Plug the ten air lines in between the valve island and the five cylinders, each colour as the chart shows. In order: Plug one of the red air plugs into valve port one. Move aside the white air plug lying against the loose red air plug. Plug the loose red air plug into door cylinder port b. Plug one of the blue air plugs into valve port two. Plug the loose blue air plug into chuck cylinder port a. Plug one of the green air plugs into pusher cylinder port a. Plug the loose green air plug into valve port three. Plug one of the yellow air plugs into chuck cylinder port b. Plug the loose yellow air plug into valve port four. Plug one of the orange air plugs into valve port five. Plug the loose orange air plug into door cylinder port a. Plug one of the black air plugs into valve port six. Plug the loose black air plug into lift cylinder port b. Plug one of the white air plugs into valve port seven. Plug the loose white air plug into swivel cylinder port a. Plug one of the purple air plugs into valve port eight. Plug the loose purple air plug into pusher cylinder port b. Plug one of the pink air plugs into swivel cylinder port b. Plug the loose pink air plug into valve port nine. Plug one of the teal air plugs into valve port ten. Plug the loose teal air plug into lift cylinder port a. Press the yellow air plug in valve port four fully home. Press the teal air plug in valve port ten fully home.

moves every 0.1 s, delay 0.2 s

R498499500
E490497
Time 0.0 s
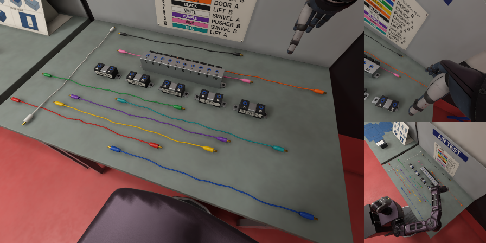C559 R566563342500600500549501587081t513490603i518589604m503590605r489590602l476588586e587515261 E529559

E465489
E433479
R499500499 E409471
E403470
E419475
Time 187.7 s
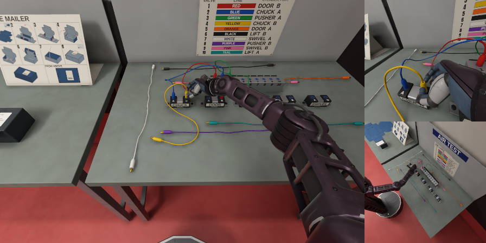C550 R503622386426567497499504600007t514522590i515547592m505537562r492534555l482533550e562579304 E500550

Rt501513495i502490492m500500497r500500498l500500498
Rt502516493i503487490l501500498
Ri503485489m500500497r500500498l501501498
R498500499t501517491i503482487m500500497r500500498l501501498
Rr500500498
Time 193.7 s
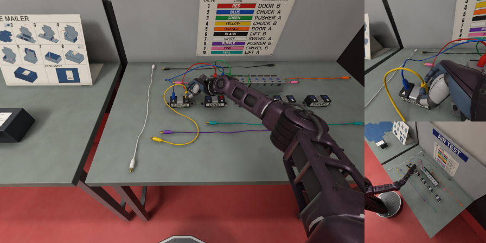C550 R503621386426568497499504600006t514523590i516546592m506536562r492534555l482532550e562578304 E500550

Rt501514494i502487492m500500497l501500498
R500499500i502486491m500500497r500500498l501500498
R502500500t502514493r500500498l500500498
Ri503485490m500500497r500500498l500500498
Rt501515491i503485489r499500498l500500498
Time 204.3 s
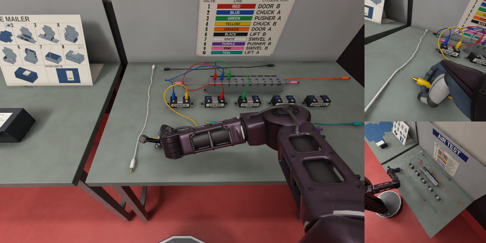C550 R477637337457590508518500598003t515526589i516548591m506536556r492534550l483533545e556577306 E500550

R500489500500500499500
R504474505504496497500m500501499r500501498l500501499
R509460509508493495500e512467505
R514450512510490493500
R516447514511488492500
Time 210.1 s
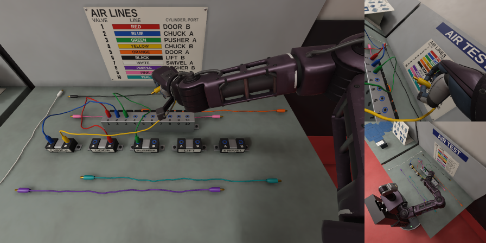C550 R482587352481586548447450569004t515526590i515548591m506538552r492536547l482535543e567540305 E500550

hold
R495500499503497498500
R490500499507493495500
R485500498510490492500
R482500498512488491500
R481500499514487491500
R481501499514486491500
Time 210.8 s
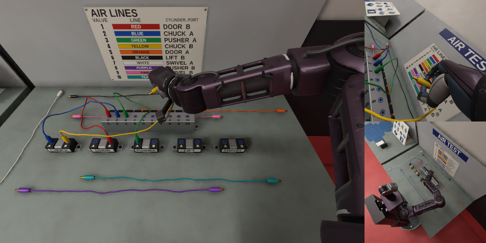C550 R479587352482582554437448558004t515526590i515548591m506538552r492536547l482535543e564540306 E500550

R481501498514486490500
R481501498514486490500e487497503
R481500498514486490500
R481500499514487490500
R482501499514487490500
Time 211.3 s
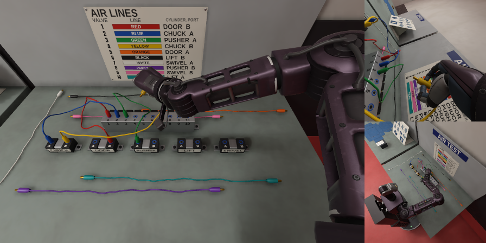C550 R470587352480571568419450529004t515526590i515548591m506538552r492536547l482535543e558540307 E500550

R482502499513486491500
R483503499513486491500
R484504500513487491500t500504498i501494497
R484506500514487490500t500503498i501495497
R485507500514486490500
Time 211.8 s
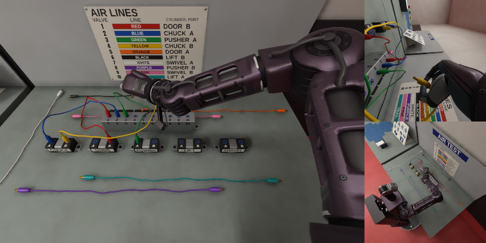C550 R461587353474557578408461498004t515526590i515548591m506538552r492536547l482535543e553541309 E500550

R486510500514486490500t500503499
R488514501513487490500i501494497e492512503
R491521501513487491500i501495497e495519503
R494527502513487491500
R499535503512488492500t500504498i501494497
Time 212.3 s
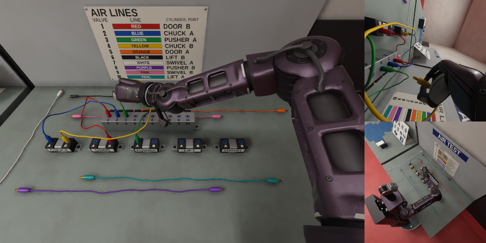C550 R455591353465545582406479472004t515526590i515548591m506538552r492536547l482535543e550545310 E500550

R503538504510490493500
R505533503507493494500
R504523501505495496500t500503499i501495498
R501511500
hold
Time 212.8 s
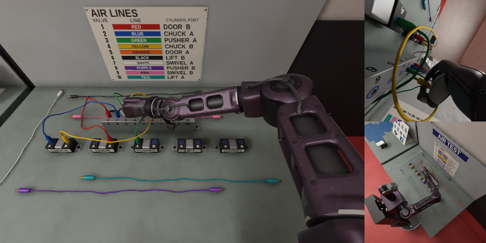C550 R454608355455535582412499452004t515526590i515548591m506538552r492536547l482535543e551565310 E500550

Rt500506498i501492497
hold
hold
hold
hold
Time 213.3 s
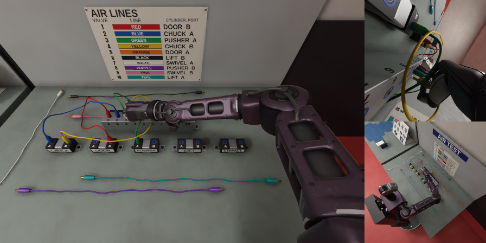C550 R455610356454534582413500451004t514526590i515547592m506538552r492536547l482535543e552567309 E500550

R499501498499500498500
R498503497498500496500
R498505498
R499505499499500498500
R500506499
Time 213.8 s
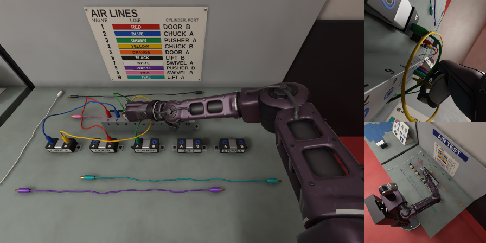C550 R454611355455537581413502451004t514526590i515547592m506538552r492536547l482535543e550564310 E500550

R500506499
R499506498
R499505499
hold
Rt502509497i502491495
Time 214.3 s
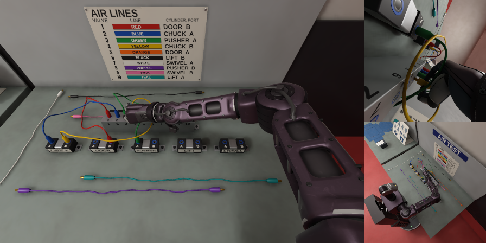C550 R454614355455538581413502451004t514526590i515548592m506538552r492536547l482535543e550567310 E500550

Rt502510496i502489494
Rt502512495i502488493
Rt502513494i501486492
Rt502514494i500485491
Rt502514493i501485490
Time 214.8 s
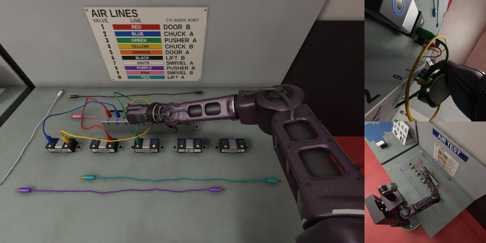C550 R454614355455538581413502451003t514527590i518548592m506538552r492536547l482535543e550567310 E500550

R501502500499500502500t503520489i503480485
R501502500497500505500t504522487i505478483
R502503500495499508500
R502506501495500509500t505522487i505478483
R502509501496500508500
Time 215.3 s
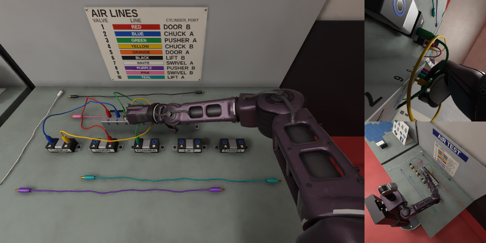C550 R454615355453538580413497451003t513528590i515547592m506538552r492536547l482535543e552575308 E500550

R501512500497500506500t505522486
R500513499498500504500
R500513499
R500511500499500501500
hold
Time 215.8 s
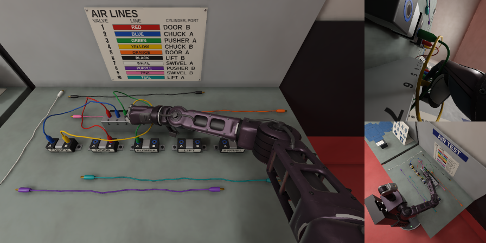C550 R455617356449537578414484451002t511528589i515547592m506538552r492536547l482535543e553590302 E500550

hold
hold
hold
hold
R500504500501500497500
R500501500502500495500
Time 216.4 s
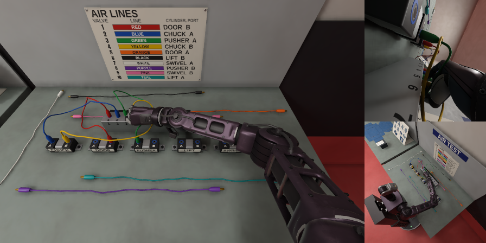C550 R455618356448537577414483451002t510529589i515547592m506538552r492536547l482535543e553591302 E500550

R499498500503500494500
R500497500504500494500
R501497500503500495500
hold
Rt505522486i506477482
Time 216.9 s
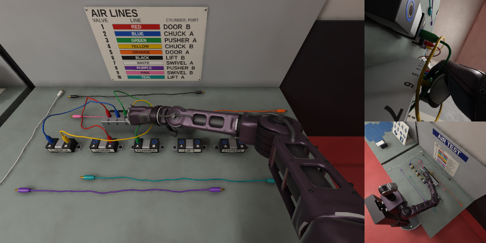C550 R455617355451537579414492450002t513528590i516547592m506538552r492536547l482535543e553580306 E500550

hold
hold
hold
Rt503520488i505479484m500499501l500500501
Rt502511494i503490492m500499504r500499501l500500502
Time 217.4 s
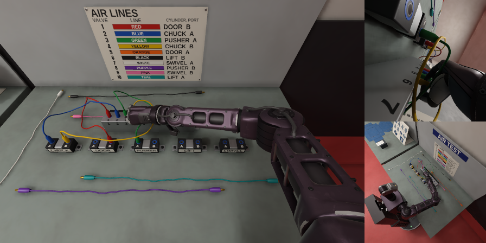C550 R455616355452538579413493450002t514528590i515547593m506538553r492536547l482535543e553579306 E500550

Rt501498500i500505498m500499507r500498506l501498506
Rt500493502i499510499m499501506r500499505l500499504
Rt500492502i499510499m500500505r500499503
R499500498t499494501i499508500m500500502r500500502l500500501
Rt500498499i500502500m500499503l500500501
Rt500500499r500500502l500500501
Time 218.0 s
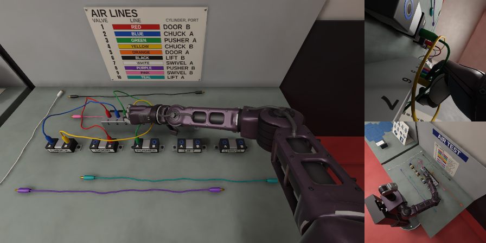C550 R455616356452537579413493451015t514521591i514559591m505537561r492534552l482534548e553579306 E500550

R497497498500500498500l500500501
R496493497501500495500i500499500r500500502l501499502
R497491499502500493500e489454512
R498492499502500492500e486456510
R499494500501500494500
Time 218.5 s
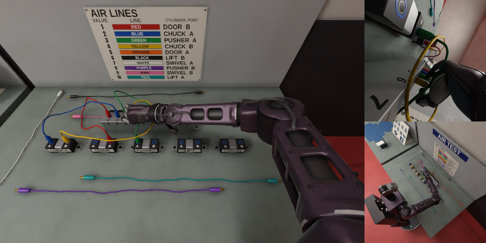C550 R454614355454539580413498450014t514521590i514558591m505536563r492534555l482533550e551569309 E500550

hold
hold
hold
R499499499
hold
hold
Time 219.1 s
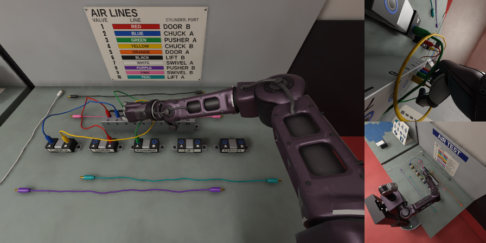C550 R454613355456541580413503450014t514521590i514558591m505536563r492534556l482533550e548561310 E500550

hold
R500501500
R500502500t500505500i500495500
hold
R500501499i500495500
Ri500495500
Rt500501500i500495500
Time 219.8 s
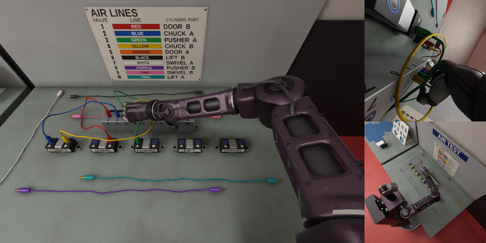C550 R455613356456541580413503450007t514525590i515553591m505536563r492534556l482533550e548562310 E500550

Rt500502500i500495500
Rt500503500i500495500
Rt500501500i500495500
Rt501502498i501496498m500500499
Rt501510494i502490493m500500498r500500498l500500498
Rt503518490i504484488m500500497
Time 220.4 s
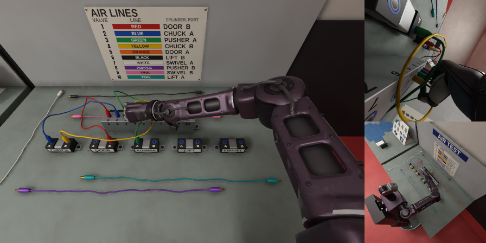C550 R455613356456541580413503450003t514527591i515547593m505536563r492534556l482533550e548562310 E500550

Rt503519489i504483487m500500497r500500497
Rt503519489i504483487m500500497l501500498
R500501498500500499500t503520488i505481486m500500497r500500498
R500501497r500500498l501500498
Rt503520487i505480485m500500497r500500498l500500498
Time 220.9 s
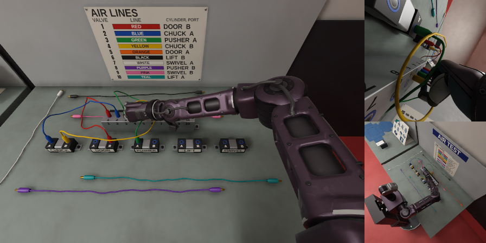C550 R455613356456541580413503450000t515530589i516546591m505537558r492534553l483533548e548562310 E500550

Rr499500498l500500498
hold
Rt503521487i505479484m500500498r500500498l500500498
hold
R500502498
R500504498500500501500t504521486m500501499r500501499l500501499
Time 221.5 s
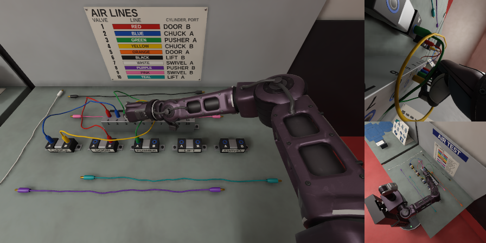C550 R455613356456541580413504451000t514530589i516546591m505537554r492534549l482533544e548562310 E500550

R500506498499500502500
R500509498498500503500
R500510498498500503500
R500511499498500503500r499501499l500501500
R501511499498499502500
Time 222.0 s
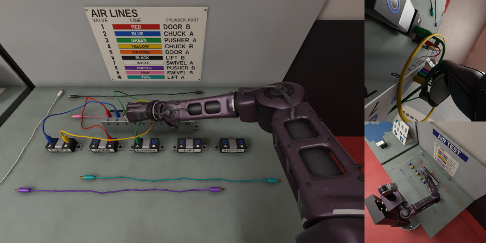C550 R454614356455540580413499451000t513531589i516546592m505538553r492535548l482534543e550567310 E500550

hold
R501511499499500500500
hold
hold
R500507498500500498500
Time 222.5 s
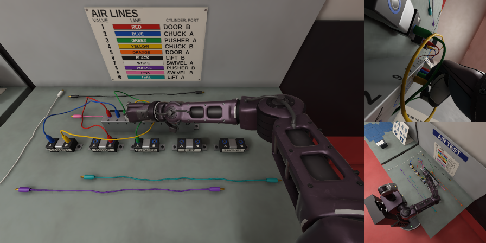C550 R454614356453540579413496451000t512531589i516546592m505538553r491535547l482535543e551572309 E500550

R500504498500500497500
R500500499501500497500
R501498499501499497500
R501498498
R500499498501500499500
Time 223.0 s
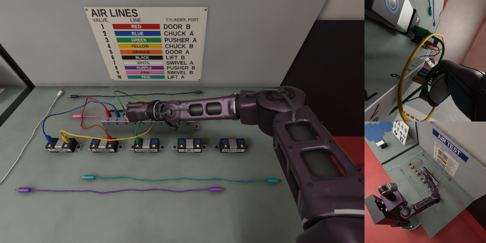C550 R455613356454541579413499451000t514531589i516546592m505538553r491535547l482535543e550567310 E500550

R500499498
hold
Rt504519488i505481484r500501500
Rt504520487
Rt503517489i504484486m500500501
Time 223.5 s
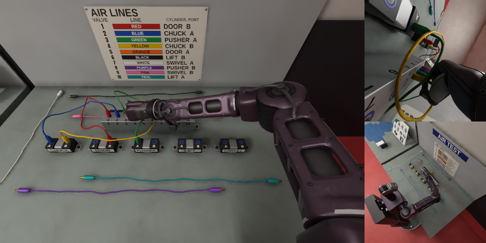C550 R455612356455540580413500451000t514535589i516541591m506538552r491536547l482535543e550565310 E500550

Rt502506496i501496494m500499504r500500502l500500502
Rt501491500i499511499m500499508r500499504l501498506
Rt500486502i498517501m500500505r500499505l500499504
Rt500485503i496517501m500500507r500499503
Rt500489502i497510500m500500505r500500502l500500501
Rt500496500i498502500m500500503r500500502
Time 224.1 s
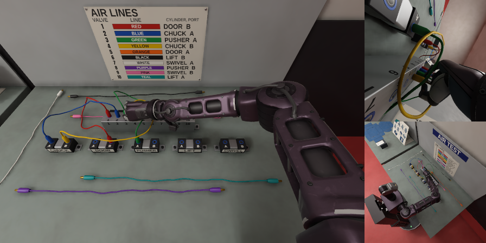C550 R455613355455541579413500451008t514525590i516555592m506537559r491535552l482533548e550565310 E500550

Rt500500499l500500501
R501498496i500498500l500500501
R504494491r500500501
R507485486500501500500r500499501
R509476483499503500500l501500501
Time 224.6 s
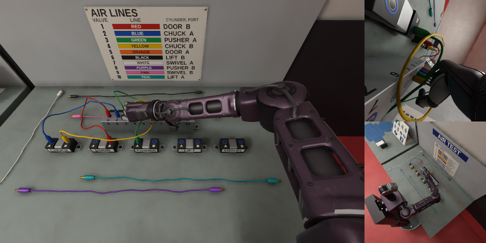C550 R455612355455541579413500451016t514520591i514559592m506536563r491535554l482533549e551563310 E500550

R510465486499507501500
R509454492498512501500
R508451498497515501500e495443491
R505457500497514501500e499459491
R503471499498509501500e501476493
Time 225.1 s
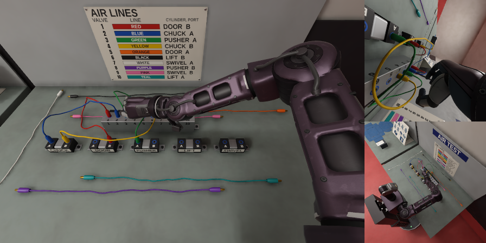C550 R460597349463542583408497461015t514520590i514559591m506536563r491534555l482533550e550537308 E500550

R501486499e501487496
R500496499500501500500e500497499
hold
hold
hold
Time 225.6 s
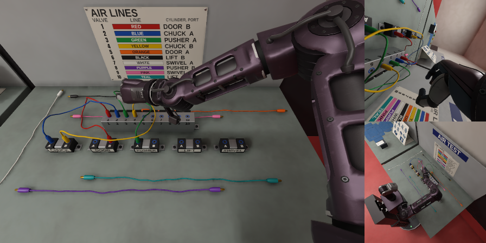C550 R462587350472543586404496471015t514520590i514559591m506536563r491534555l482533550e551531307 E500550

Re506510502
Re510520504
Re514525504
Re514525503
R499499499e511528503
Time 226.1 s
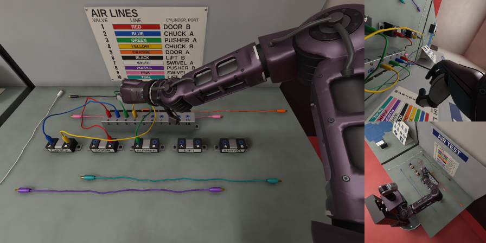C550 R462587350473543586404496472015t514520590i514559591m506536563r491534555l482533550e554536308 E500550

R498499499e511528502
Re509523501
hold
hold
hold
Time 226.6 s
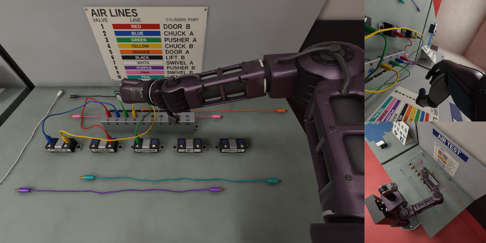C550 R462587350473544586404496472015t514520590i514559591m506536563r491534555l482533550e559547308 E500550

B501502500
B504511500
B509525500
B514539500
B517548500
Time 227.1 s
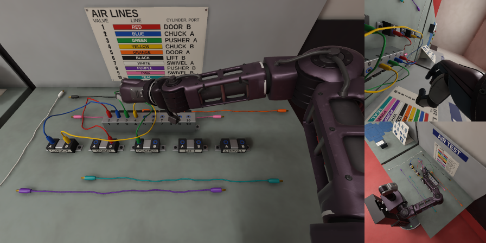C550 R461586350472543586404495471015t514520590i514559591m506536563r491534555l482533550e558547309 E500550

B519552500
B517547500
B514537500
B508523500
hold
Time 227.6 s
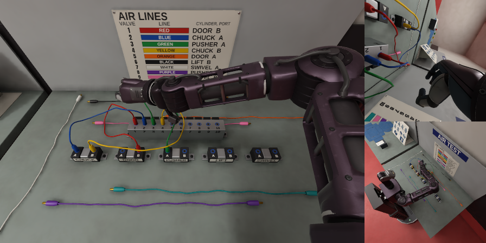C550 R462587350473544586404496472015t514520590i514559591m506536563r491534555l482533550e562547307 E500550

hold
hold
hold
hold
hold
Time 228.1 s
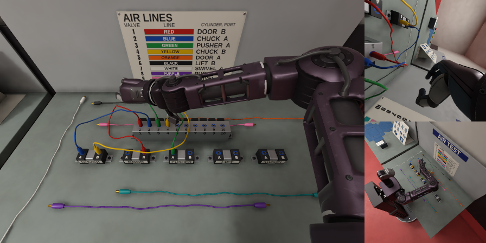C550 R462586350472543586404496471015t514520590i514559591m506536563r491534555l482533550e558547309 E500550

hold
hold
R512501500499504500500
R526502501498509501500
R542503502498513502500
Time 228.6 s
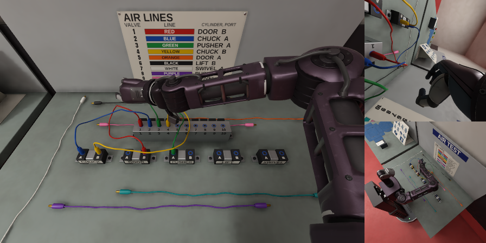C550 R462587350473543586404496472015t514520590i514559591m506536563r491534555l482533550e559547308 E500550

R551504502498516502500
R555504502497518502500
R555505502496518502500e537502482
R555505503497518502500
R555505504497518501500
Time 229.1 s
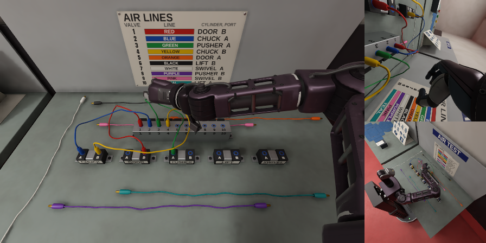C550 R489589351495548588400491499015t514520590i514559591m506536563r491534555l482533550e577551301 E500550

R555505504497518501500
R556504504497518502500
R555505504497518502500e528502476
R555505503496518502500e525499476
R554504504496518502500e523498476
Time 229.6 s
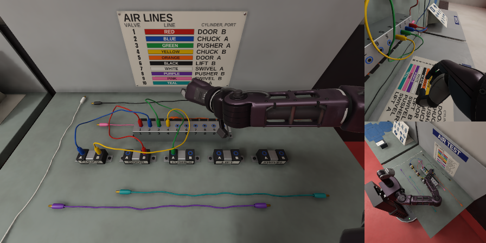C550 R515592353517552584404489527015t514520590i514559591m506536563r491534555l482533550e590553293 E500550

R555505504496518502500
R555505504497518501500
R556504505497518501500
R556504505497518501500
R556505505497518502500
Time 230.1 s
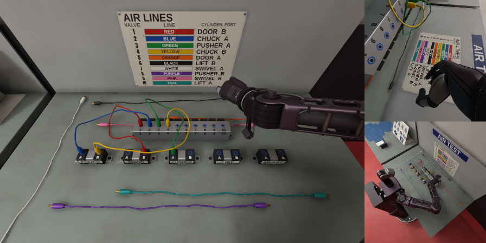C550 R543594355539558572417488555015t514520590i514559591m506536563r491534555l482533550e601553281 E500550

R556505505497519502500
R555505504497518502500
R555504505496518502500
R556504505496518502500
R556505505497518501500
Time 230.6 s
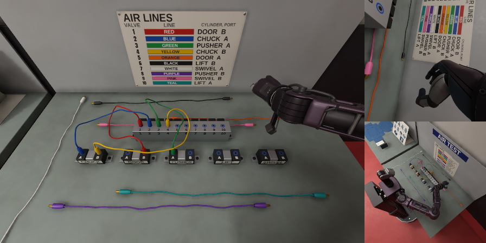C550 R575598357558564551441490580015t514520590i514559591m506536563r491534555l482533550e608555269 E500550

R555506505497518501500
R553510505497518502500
R550516506497518502500
R544523506497517501500e495499512
R538527507497516501500e492500516
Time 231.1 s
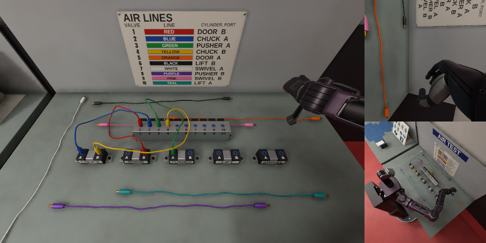C550 R602603359568568528468493595015t514520590i514559591m506536563r491534555l482533550e609556267 E500550

R534531507497515501500e490504518
R530534507497515501500
R529536507498515501500
R527535507498514501500
R521528505498510501500
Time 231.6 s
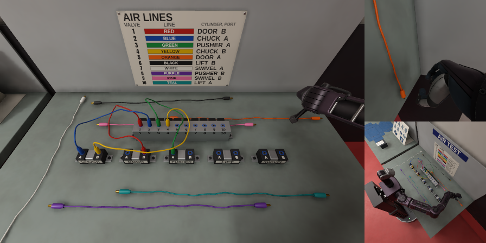C550 R620618362570571505495498600015t514520590i514559591m506536563r491534555l482533550e604559276 E500550

R514518503499507501500
R506509501
hold
R499499500500500500500
hold
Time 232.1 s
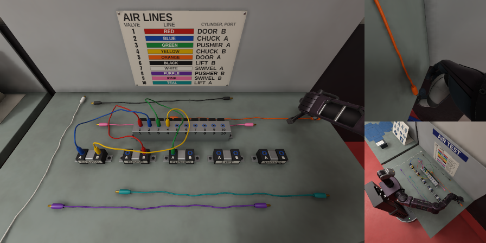C550 R627627363569572496506500600015t514520590i514559591m506536563r491534555l482533550e599564281 E500550

hold
R498499499
hold
hold
hold
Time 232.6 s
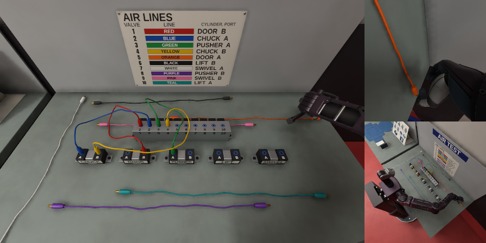C550 R627627363569572496506500600015t514520590i514559591m506536563r491534555l482533550e599564282 E500550

R504504499
R509508498
R513513498
R514514498
R512513498
R508510498
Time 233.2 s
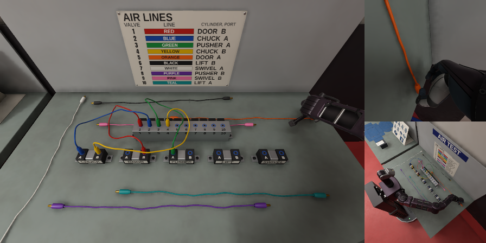C550 R632632363569572496506500600015t514520590i514559591m506536563r491534555l482533550e598567282 E500550

R503507499
R501505499
hold
R500500499
hold
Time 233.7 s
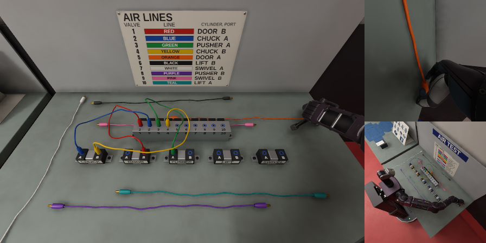C550 R635635363569572496506500600015t514520590i514559591m506536563r491534555l482533550e597569283 E500550

Rt501505500i501495500
hold
hold
Ri500495500
hold
Rt500497500i500495500
